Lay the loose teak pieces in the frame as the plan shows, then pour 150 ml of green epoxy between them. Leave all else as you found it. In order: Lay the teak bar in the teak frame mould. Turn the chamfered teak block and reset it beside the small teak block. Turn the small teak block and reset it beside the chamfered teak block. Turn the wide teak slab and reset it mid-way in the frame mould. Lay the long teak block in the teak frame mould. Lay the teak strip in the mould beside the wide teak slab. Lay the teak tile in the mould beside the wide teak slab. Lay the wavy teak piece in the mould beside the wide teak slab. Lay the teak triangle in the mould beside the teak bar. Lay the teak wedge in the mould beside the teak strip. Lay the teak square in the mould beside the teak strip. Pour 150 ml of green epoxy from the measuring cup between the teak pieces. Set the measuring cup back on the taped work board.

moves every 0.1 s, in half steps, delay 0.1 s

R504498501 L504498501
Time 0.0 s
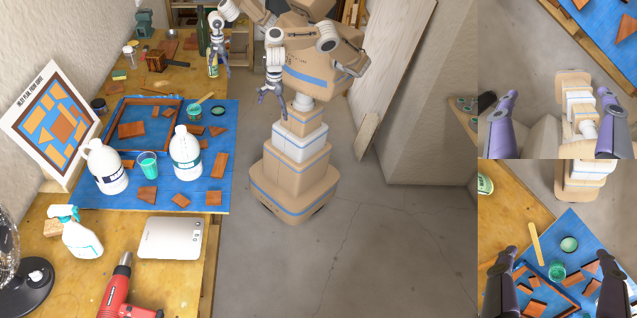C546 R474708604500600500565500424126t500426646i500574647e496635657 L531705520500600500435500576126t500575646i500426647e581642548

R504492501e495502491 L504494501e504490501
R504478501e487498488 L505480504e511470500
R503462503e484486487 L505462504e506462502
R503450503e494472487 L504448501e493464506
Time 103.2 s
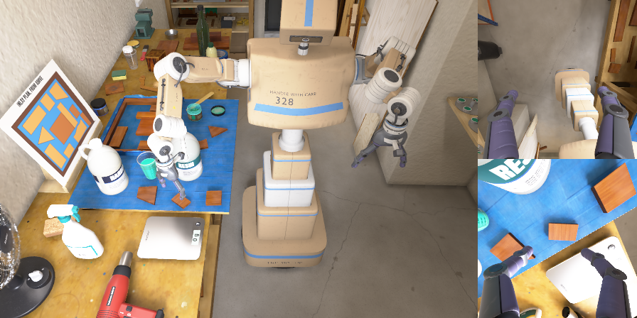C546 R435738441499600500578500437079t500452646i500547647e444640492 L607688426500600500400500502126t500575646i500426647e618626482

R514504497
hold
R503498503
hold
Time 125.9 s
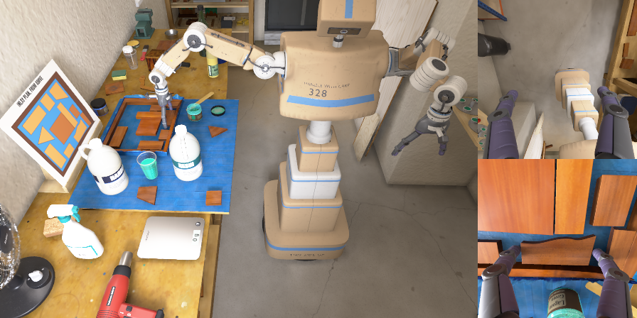C546 R408751571501600504506495600120t500431646i500567647e457645562 L642688438500600500400500502126t500575646i500426647e653626494

R501482496523500501500
R502484501518500499500i500501500
R503492508509500499500
R503496514
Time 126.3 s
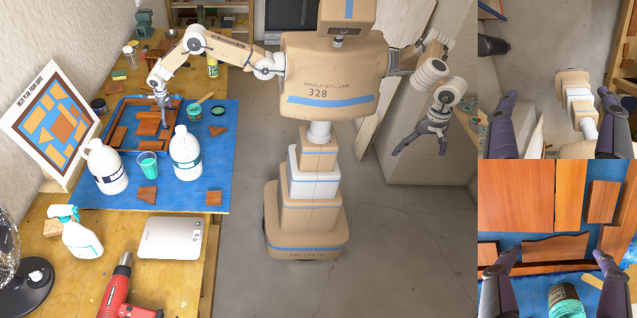C546 R408748571501599517506483598120t500431646i500568647e457644556 L642688438500600500400500502126t500575646i500426647e653626494

R502496516
R502496512
R502498505
R503492503
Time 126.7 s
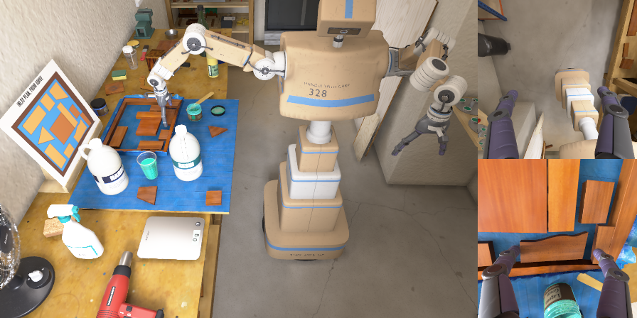C546 R408748573501598517506483598121t500431646i500568647e457644556 L642688438500600500400500502126t500575646i500426647e653626494

R502480501
R502472501496500500500
R504470501487500501500
R502470505480500501500
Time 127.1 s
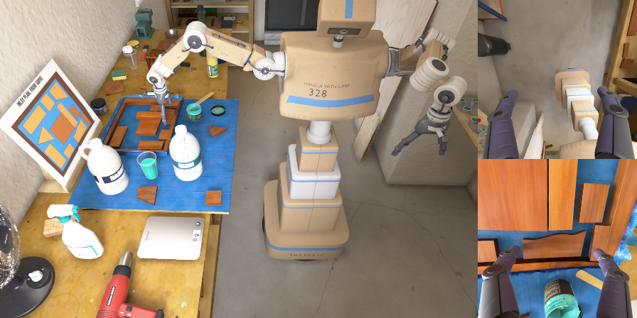C546 R408744573501599513506487599121t500431646i500568647e459641558 L642688438500600500400500502126t500575646i500426647e653626494

R501470507480500501500
R502474505483500500500
R503482503487500501500
R504490501
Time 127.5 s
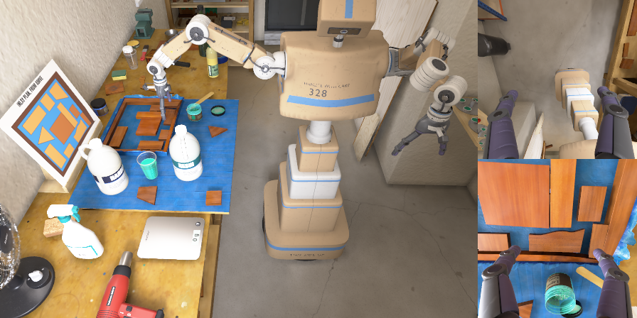C546 R408740573500600501506499600121t500431646i500568647e461638565 L642688438500600500400500502126t500575646i500426647e653626494

hold
hold
R501496503
hold
R507488494500496500500t500512500i500489500
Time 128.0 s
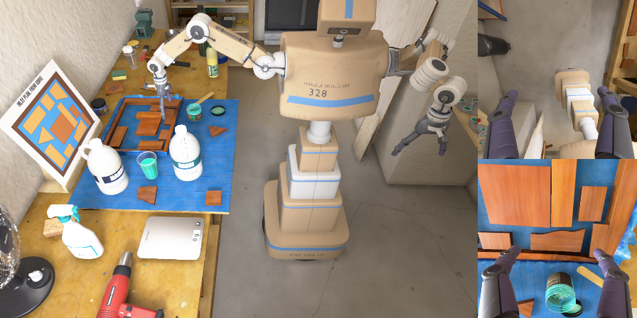C546 R408739573500600500506500600121t500431646i500568647e462638565 L642688438500600500400500502126t500575646i500426647e653626494

R518470477500490500500
R530454463500484500500t500510499i500490499
R540442449498478499500t500505499i500497499
R551440443498476499500t500504500i500496500
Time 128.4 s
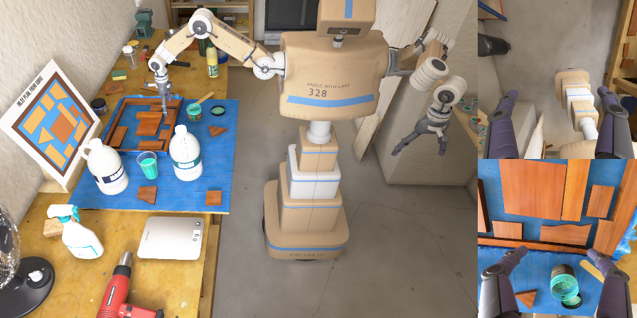C546 R413731565500600500495500600095t500444646i500556647e467629561 L642688438500600500400500502126t500575646i500426647e653626494

R562448441500476500500t500496501
R562464452500480500500t500500501i500487500
R555478466499484497500t500502500i500498500
R544488477499486497500t500506500i500494500
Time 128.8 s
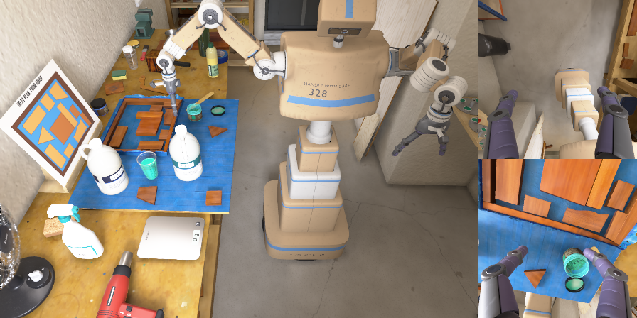C546 R424723555499600501481499598089t500444647i500549647e474619556 L642688438500600500400500502126t500575646i500426647e653626494

R541494480498488499500t500502500i500504500e517488522
R550496477498488499500e511502584
R572498471499482497500e506522619
R587502470500476500500e501532604
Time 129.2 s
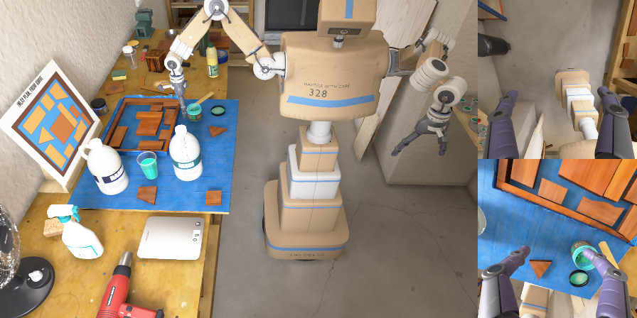C546 R437723548500600499469501595088t500447647i500552647e480618570 L642688438500600500400500502126t500575646i500426647e653626494

R591516476500476500500e495534571
R590532485501476498500e484544556
R584550495501476498500e473560552
R571556507500476500500e470564542
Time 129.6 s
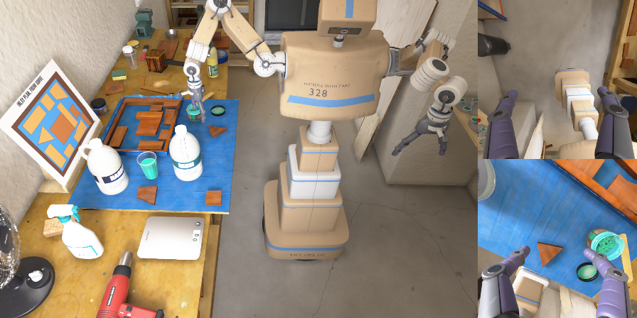C546 R455730545500600500453500588089t500447647i500552647e478627585 L642688438500600501400500502126t500575646i500426647e653626494

R556548512500480500500e476546523
R541534510501486498500
R526520506501492498500
R514510503
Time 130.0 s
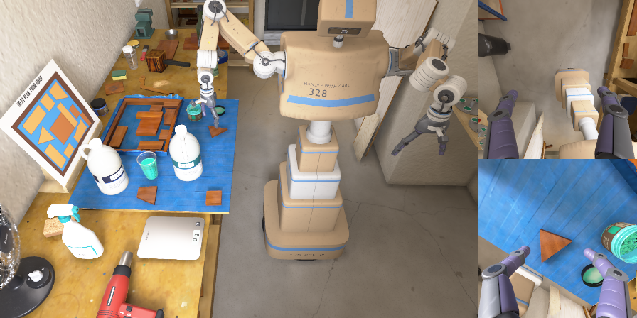C546 R464738546500600500443500582089t500447647i500552647e474634588 L642688438500600500400500502126t500575646i500426647e653626494

hold
hold
hold
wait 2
R499524502
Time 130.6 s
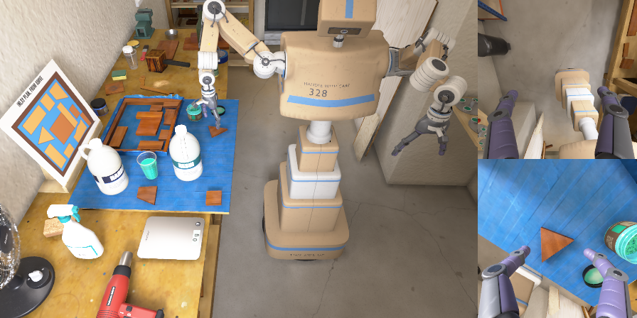C546 R464739546500600500443500582089t500447647i500552647e474634588 L642688438500600500400500502126t500575646i500426647e653626494

R496550500
R497554501
R499544502
R501528503
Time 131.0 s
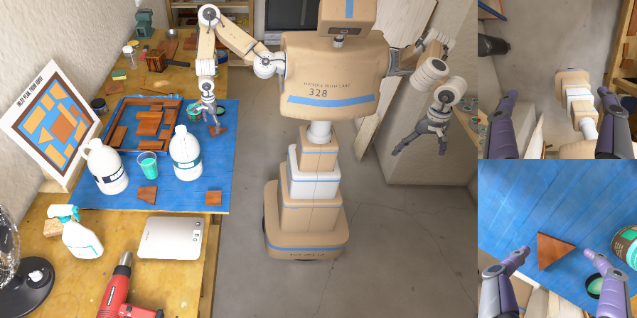C546 R463749546501600500443500582089t500447647i500552647e467641585 L642688438500600500400500502126t500575646i500426647e653626494

R503516503
R504508501
R502504501
Rt500500499
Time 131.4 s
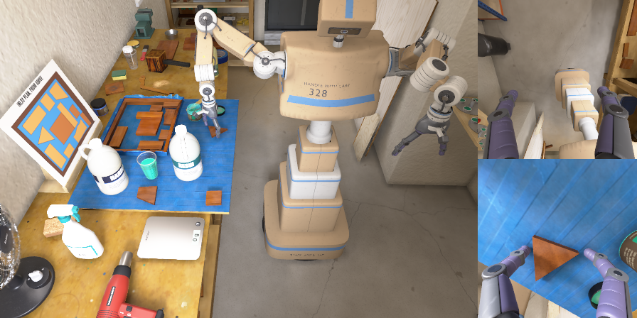C546 R464752546500600500443500582089t500447647i500553646e466643584 L642688438500600500400500502126t500575646i500426647e653626494

hold
hold
R502498501
R504496500t500501500
